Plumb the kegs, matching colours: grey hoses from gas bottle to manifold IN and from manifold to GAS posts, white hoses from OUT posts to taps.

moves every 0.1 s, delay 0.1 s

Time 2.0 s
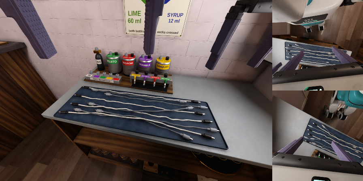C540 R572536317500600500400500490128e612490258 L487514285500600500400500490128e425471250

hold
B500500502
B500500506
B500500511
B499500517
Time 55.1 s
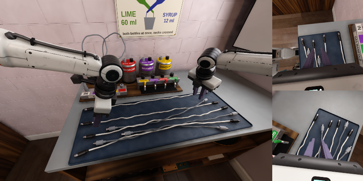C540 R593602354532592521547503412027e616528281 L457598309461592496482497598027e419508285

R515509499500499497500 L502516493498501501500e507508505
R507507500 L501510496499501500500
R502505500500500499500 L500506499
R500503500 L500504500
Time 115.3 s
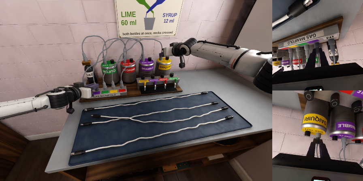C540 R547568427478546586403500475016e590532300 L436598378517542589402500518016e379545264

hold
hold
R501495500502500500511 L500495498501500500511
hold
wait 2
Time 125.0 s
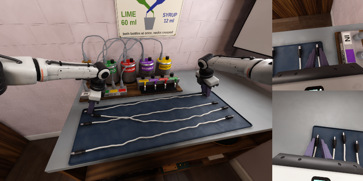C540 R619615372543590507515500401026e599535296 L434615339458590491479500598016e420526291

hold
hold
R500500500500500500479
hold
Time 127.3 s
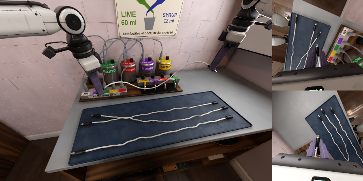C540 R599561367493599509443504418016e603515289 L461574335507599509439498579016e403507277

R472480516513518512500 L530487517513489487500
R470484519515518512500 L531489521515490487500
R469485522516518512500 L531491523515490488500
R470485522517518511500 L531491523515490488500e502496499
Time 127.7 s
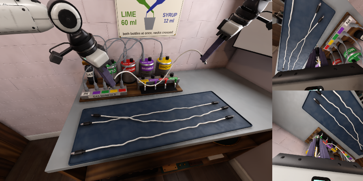C540 R586553375481592533422507438016e610513282 L475568342523592530426496567016e401505275

R470485522517518511500 L531491523516490488500e505494500
R470486522517517512500 L531490524516490487500e507495502
R471487524517516512500 L530492525515490487500
R475493528517515510500 L528497528515491488500
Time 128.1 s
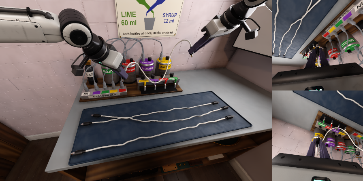C540 R573546385480577561408505462016e615514278 L488564353532577554416497554016e403504275

R479500533516513509500 L527504533516492489500
R483509541517510508500e491506512 L525512539516494490500
R487517547517507506500 L523518544516496491500
R490521548515505504500 L521521545514497493500
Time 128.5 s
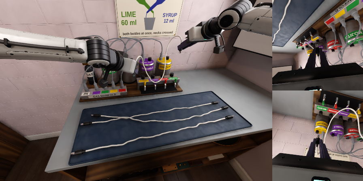C540 R564547401484557581402501480016e613516280 L500567368536557573411500545016e411508282

R493522547513504503500 L519522544512498494500
R495520542509503502500 L516520540509498496500e523539517
R495517537506502501500 L513518535506498498500e525528512
R497514531 L511515529503499499500e523520508
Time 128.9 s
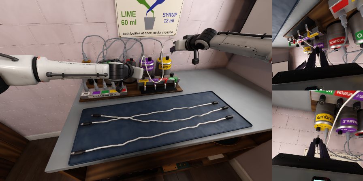C540 R561557419486543589401500484016e604523290 L509576385539543582410500543016e420526291

R499512526 L508513524e521515506
R499509519 L506509518e517510504
R499507512 L504508512e512507502
R500505506 L501505506e506504501
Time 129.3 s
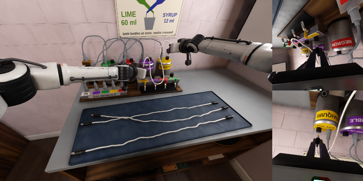C540 R559562430486541590401500485016e594528297 L513581394539541583409500542016e430532293

R500504503 L500504502
R501502501
R501501500 L500502500
hold
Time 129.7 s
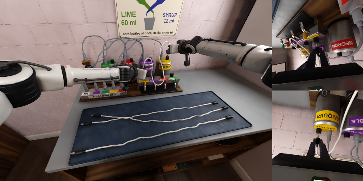C540 R559563431487541590401500485016e592529299 L513582395538541583409500542016e432534294

L500500500
hold
R500500500
hold
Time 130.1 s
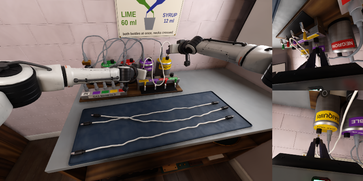C540 R560563431487541590401500485016e592529299 L513583395538541583409500542016e432534294

hold
hold
R500493500 L500493500
R500485500 L500485500
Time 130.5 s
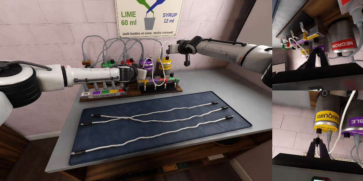C540 R560562431487541590401500485016e592529299 L513582395538541583409500542016e431533294

R500473499 L500473500
R500464499e497484498 L500464501e501473496
R500460499e495482498 L499460503e504470496
R500462499 L499463507e506474495
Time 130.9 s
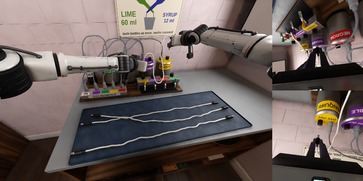C540 R560550431487541590401500485016e592524298 L513569396538541583409500542016e431526293

R500472500 L498472514e510484497
R500484501 L498484518e513494499
R500500501 L498500516e511504502
R500514500 L499514510e507510503
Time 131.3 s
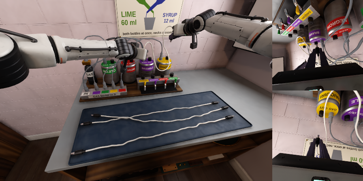C540 R560539430487541590401500485016e590520298 L512559402538541583409500542016e436518292

R500527500 L499526504
R500532501 L501532498
R500533500 L501533491
R500530500 L502530486
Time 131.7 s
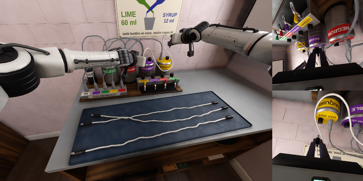C540 R560551431487541590401500485016e591523298 L512571402538541583409500542016e437525293

R500524500 L502524485
R500519500 L502519486
R500513499 L501513491
R500508500 L501508495
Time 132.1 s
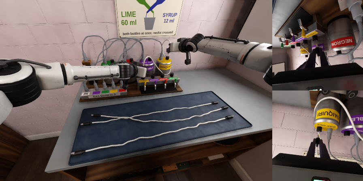C540 R560561430487541590401500485016e592528298 L513581396538541583409500542016e432533294

R500505500 L500505498
L500502500e501499500
Le503498501
Re499496500
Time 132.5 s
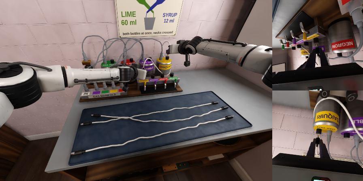C540 R560563430487541590401500485016e592529299 L513583396538541583409500542016e431535294

R500500500
hold
hold
hold
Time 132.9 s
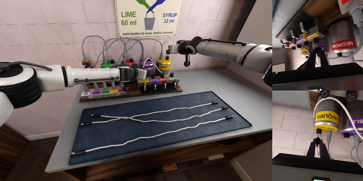C540 R560563430487541590401500485016e592528299 L513583396538541583409500542016e432534294

R500501500 L500501499
R500502500 L500503499
R500502500 L500503500
R500503500 L500503500
R500505500499500500500 L500504500
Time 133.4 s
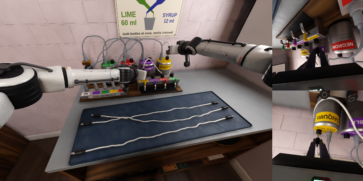C540 R560564431487541590401500485016e592529299 L513584396538541583409500542016e432535294

R501506500 L500507500
R500509500499500500500 L501509499
R501512499498500499500 L501511499498500500500
R501512500 L501511500
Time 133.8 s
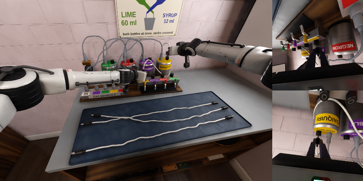C540 R560566431487542590401500485016e592530299 L513586396538540583409500542016e432537294

R501512500
hold
hold
hold
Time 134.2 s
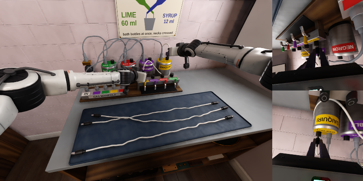C540 R560567431487542590401500485016e592530300 L513587396538541583409500542016e432538295

hold
R501510500 L501513499497500501500
L501519498496500501500
L501524497
L501528497495500502500
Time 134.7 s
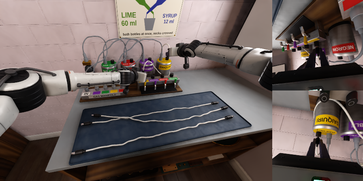C540 R560567431487541590401500485016e592531300 L513587396538541583409500541016e432538295

L501532496493501502500e508501502
R501512500 L501531496493501502500
R501517499496501499500 L501532496
R501524499494501499500 L501530496
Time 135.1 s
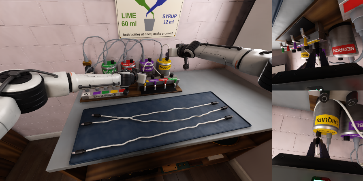C540 R560567432487541590401500486016e591531301 L513589397538541583409500542016e433539296

R501529499493500499500 L501522497495500501500
R502534498492500499500 L501512499497500501500
R502539498491501498500 L501506500499500500500
R502541497 L501501500500501500500
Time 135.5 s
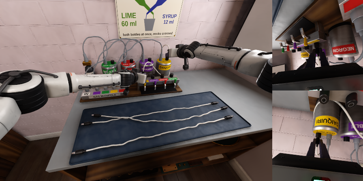C540 R560569432486542590401500485016e591532301 L513589396538541583409500541016e433540295

R503539497491501498500 L501500501
R503538497
R502527498494501498500
R501515499496500499500
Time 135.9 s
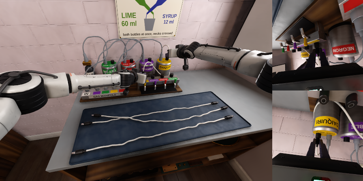C540 R560569432487541590401500485016e591532301 L513588396538540583409500542016e432540295

R501506499498500500500 L501498501500500500500
R500498500500500500500e501494498 L501497501
R500496500501500500500
hold
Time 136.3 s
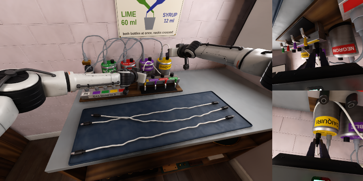C540 R560568430487542590401500485016e592530299 L513588395538541583409500542016e432538294

hold
R500496500501500500511 L500497501501500499511
hold
hold
hold
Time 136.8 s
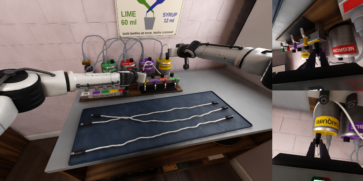C540 R560568430487542590401500485016e592530299 L513587395538541583409500542026e431538294

hold
hold
hold
hold
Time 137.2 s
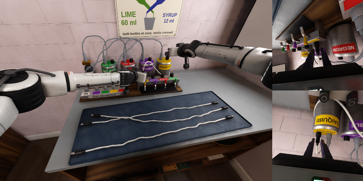C540 R560567431486541590401500485027e592530299 L513587396539540583409500542027e431539294

L500500500
hold
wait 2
R501498494 L499499497
R502494486 L498498494
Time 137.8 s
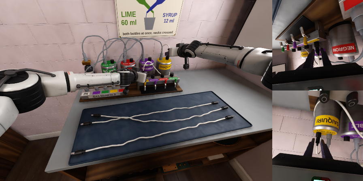C540 R560567430487541590401500485027e592530299 L513587396539540583409500542027e431539294

R504488476 L495495490
R505485466 L494493486e487491498
R507481457 L492491483
R508478451 L491490480
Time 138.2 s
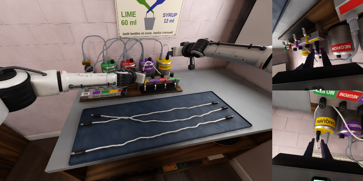C540 R562562418487541590401500485027e603527292 L511585390538540583409500542027e427537293

R508477448499500500500e535490465 L490491478500500501500
R509478448498499499497e531492465 L490491477499501502497
R512483449496496495500e529494463 L489492474497503504500
R516488451494493492500e526496463 L488495470495505508500
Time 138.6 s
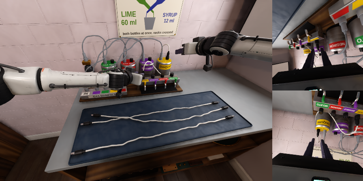C540 R565551396486542590401501484027e619523277 L506580381539542582410499543027e418532291

R520495454492489487500 L487499466493508513500
R522502459489485483500 L485502465491511516500e493452484
R521509467488483481500 L484506468489512518500
R520514473487482481500 L482508474489513520500
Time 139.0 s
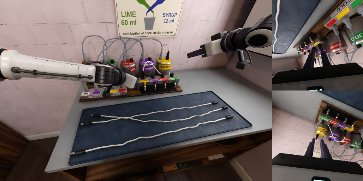C540 R574550377482556581408518466024e628523262 L500580366539557572418487555024e412517286

R520518480487482480500 L483509480489513521500e509469489
R519519484487482480500 L483509485488513520500e505488496
R518520487487482480500 L483511486488513520500
R519520487487482479500 L482510485489514520500
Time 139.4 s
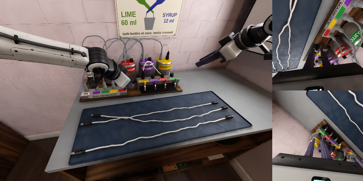C540 R583557368481575563429534438024e629523260 L492584358531578554436475573024e414503281

R520520486488482479500 L482510484488514520500
R520519486488483480500 L481510485488513520500
R521519487488483480500e491490511 L481509486489513520500
R521519487488482480500 L481508486489514520500
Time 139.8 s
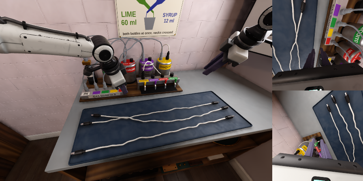C540 R592567361494591541464537414024e626519265 L483588350511594532464473589024e419505283

R521517487488482480500 L481508486489514520500
R522518487488483479500 L480508487490513520500e523500506
R522519487488484480500 L479508487490512519500e522500505
R522521486489485482500 L479508485490511518500e519501504
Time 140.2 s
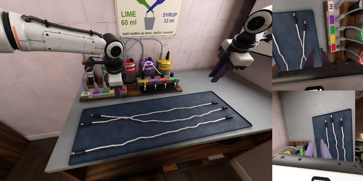C540 R601574356512596527495527404024e623517269 L475591345490598519487480597024e426505285

R523527484491486484500 L479511484492510516500
R524532483492488486500 L479513483493509514500
R524537482493490488500e509517494 L479515481494508512500
R523540481494491490500e510520493 L479516480495506510500
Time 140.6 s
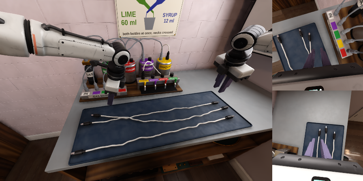C540 R612589348531594517521510403024e624521269 L465597337468594510507492599024e431507287

R521538483495493492500e510519491 L481516482495505508500
R518533486496494493500e507517494 L485514485496504506500
R513525490497496495500 L489513489497503505500
R507518493498498497500 L494510493498502503500e498507503
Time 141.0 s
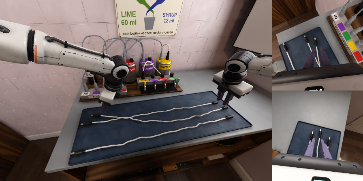C540 R619602342539591514530502405024e627527267 L459603330460591507514499599024e431507287

R503511497 L497507497e496509504
R501506499 L499506499e496508503
R500503500 L500504500e498506502
R500502500 L500502500
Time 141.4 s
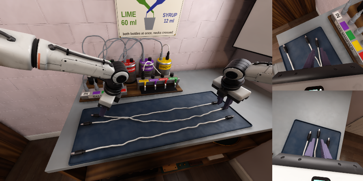C540 R621607340540590513531500405024e627529266 L457606329458591506515500599024e430511288

hold
hold
R507501502500501500500 L492501501500498501503
R515502505500502500500 L484502503500496501500
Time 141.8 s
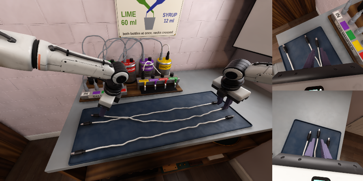C540 R622607341540591513531500405024e627529266 L456607329458591506514500599024e429511289

R519503506500503500500 L479505504500495500500
R519505506500504500500 L478507503500496500500
R515507505 L484508502500497500500e486510500
R509509503 L491509502e489513502
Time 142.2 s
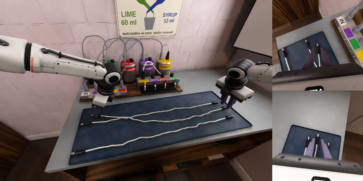C540 R630609343541591511526500404024e627530267 L448609331458591503508500600027e423514288

R504511501500500500500 L496511501
R502513500 L499513500
R500512500e500506501 L500512500
R500508500e501509500 L500509500
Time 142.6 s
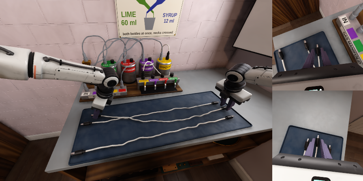C540 R631614343541591511526500404024e627532268 L447614331458591503507500600027e422518289

R500504500e500505501
L500501500
hold
hold
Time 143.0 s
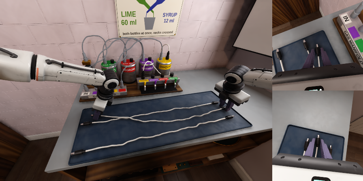C540 R631615343541591511526500404024e627533268 L446616331457590503507500600027e422519290

R500500500500500500476 L500500500501500500473
hold
L500500500500500500500
hold
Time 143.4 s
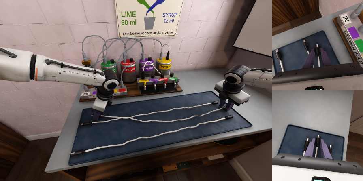C540 R631616343541591511526500404019e627533268 L446616331457590504508499600027e422519290

hold
hold
hold
hold
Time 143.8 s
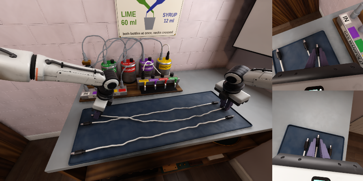C540 R631615343541591511526500404016e627533268 L446616331457590504508500600016e422519290

R499495500 L501495501
R497489500500501501500 L503489501
R492480501500503502500 L507480501500498498500
R487472504501506504500 L510473502501495495500
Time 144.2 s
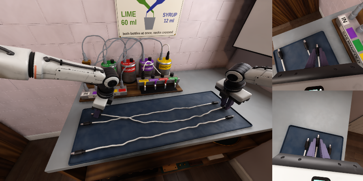C540 R630612343540591511525500403016e627533268 L447612331458591503507500600016e422518289

R480463507501510508500 L514466505502492492500e496483493
R475457509501514511500 L518463507502489489500
R470454512501517514500 L521461509503487487500
R467453514501520516500 L522462510503485485500
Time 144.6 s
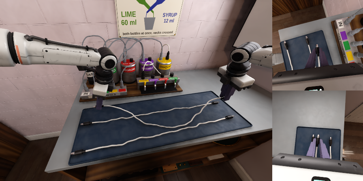C540 R619593348526596506504505400016e623527272 L456595334473596501490496599016e419510286

R466452515501521516500e481481519 L522462510503484484500
R467453515502521516500e482482516 L522461511504484483500
R466453516503520516500e482483514 L523461512504484483500
R465456516503520517500e483485512 L524463511504485484500
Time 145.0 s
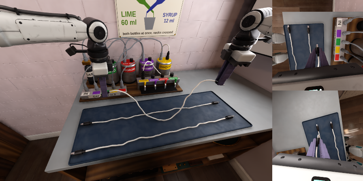C540 R606574354506600504475505403016e617521278 L464580338494600502469496595016e416507284

R462460517505519516500 L525467512506486484500
R460465517508518516500 L527471512509486484500e490491491
R457470518511517516500 L530475512511487484500e489491490
R454475518513516516500 L532478512513487484500e488492490
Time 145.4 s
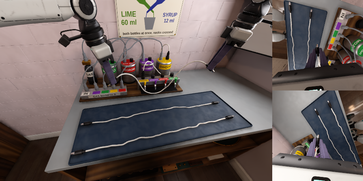C540 R589557361484598515448504415016e612516281 L476566343517598514448497585016e413504280

R453477518515516515500 L532481513514488485500e488493490
R453477518516516515500 L531482513515488485500e491493491
R453477519515516516500 L531481512515488484500e494492491
R454478519515516516500 L531480512514488484500e498490492
